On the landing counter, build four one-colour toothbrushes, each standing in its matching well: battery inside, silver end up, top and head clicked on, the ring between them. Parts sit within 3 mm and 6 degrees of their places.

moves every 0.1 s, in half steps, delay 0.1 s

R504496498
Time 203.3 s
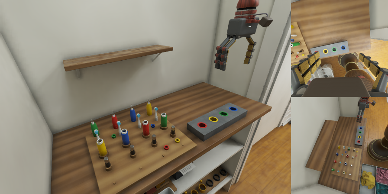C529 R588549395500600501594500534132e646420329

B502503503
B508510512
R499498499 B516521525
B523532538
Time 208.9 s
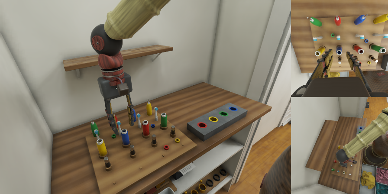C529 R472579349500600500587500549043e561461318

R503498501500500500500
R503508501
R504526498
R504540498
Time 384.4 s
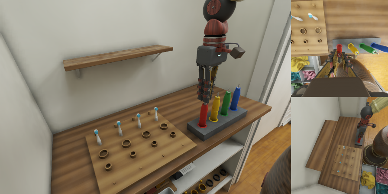C529 R550566365500600500587500549015e614439306

hold
hold
hold
R502498499
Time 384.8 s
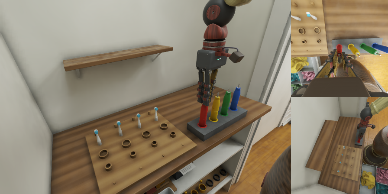C529 R551568365500600500587500549015e614439307

hold
hold
R503500501
R504502500500500500518
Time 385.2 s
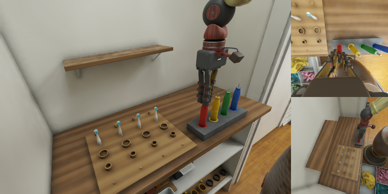C529 R550568365500600500587500549015e614439307

hold
hold
R502500499
hold
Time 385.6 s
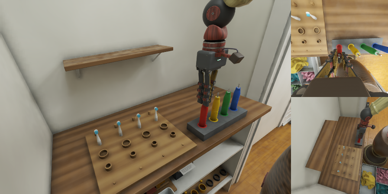C529 R551569365500600500587500549017e613439307

hold
hold
hold
hold
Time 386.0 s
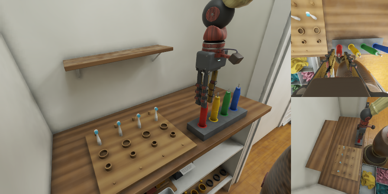C529 R550569365500600500587500549033e613439307

hold
R503472501
R501450502
R493436504500500500497
R487442506500500500497
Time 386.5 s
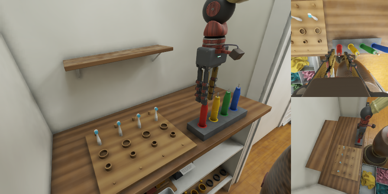C529 R550563365500600500587500549033e616438305

R473454513500500500497
R464470518498500501497
R451488522498500501497
R443504525
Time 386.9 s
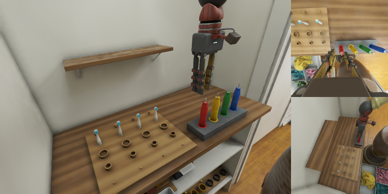C529 R542555369500600500587500549030e613438308

R432520529
R425532532
R417544536
R414550538
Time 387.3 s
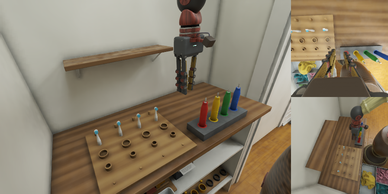C529 R529560374500600499587500549030e599442318

R413554536
R417552536
R428548531
R441544525
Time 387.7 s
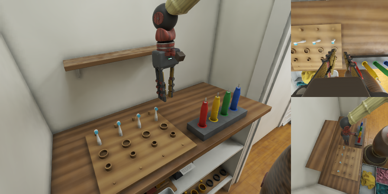C529 R511571382501600499587500549030e583451328

R463536516
R484528508
R497514504
hold
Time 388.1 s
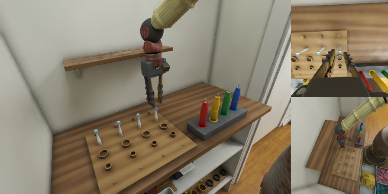C529 R504579385500600499587500549030e577456331

hold
hold
R504526500
R504556500
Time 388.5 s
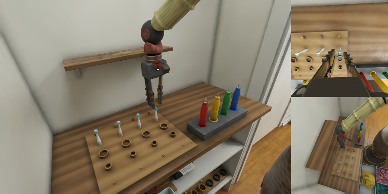C529 R504580385499600500587501549030e577456332

R504580500
R501580502
R504566498
R504544498
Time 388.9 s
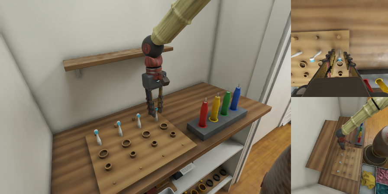C529 R504597385500600499587500549030e571463336

R504516498
R504504498
hold
R503498501500500500470
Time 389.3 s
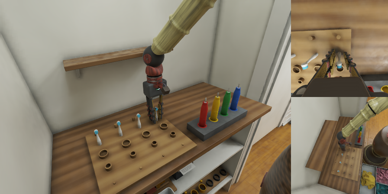C529 R504599385500600500587501549030e570464337

R503498501
hold
hold
hold
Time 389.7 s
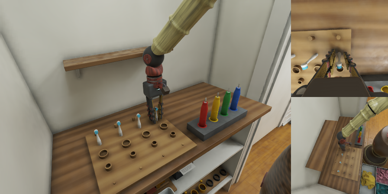C529 R504600385500600500587500549030e570464337

hold
hold
hold
hold
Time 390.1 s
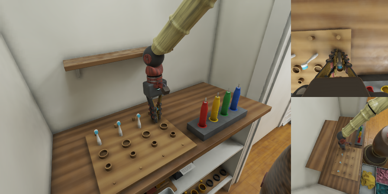C529 R504600385500600500587500549012e570464337

hold
hold
hold
hold
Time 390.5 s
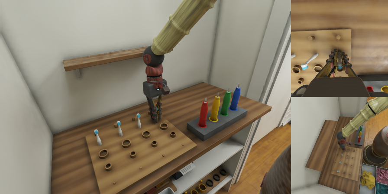C529 R504600385500600500587500549012e570464337

hold
R504476498
R509454500
R530440501
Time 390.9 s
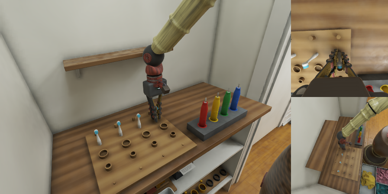C529 R504596385499600500587500549011e572462335

R557444503
R585446505
R604446507
R614448506
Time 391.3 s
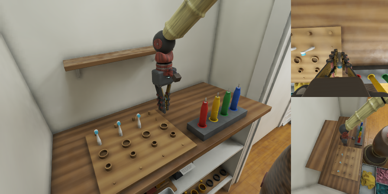C529 R519585386499600500587501549011e585453331

R614448506
R614448506
R613448507
R615448508
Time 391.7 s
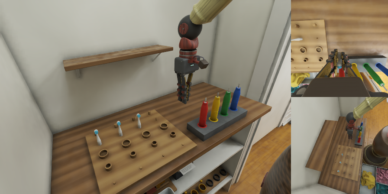C529 R542575387498600500587501549011e600445324

R615448508
R615448508
R613448507501498497500
R614448506
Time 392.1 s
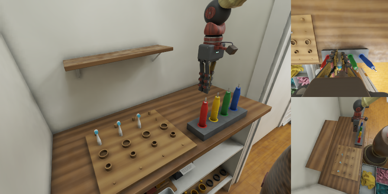C529 R565565389498600500587501550011e614440315

R613448507
R611450508
R605456509
R589476505
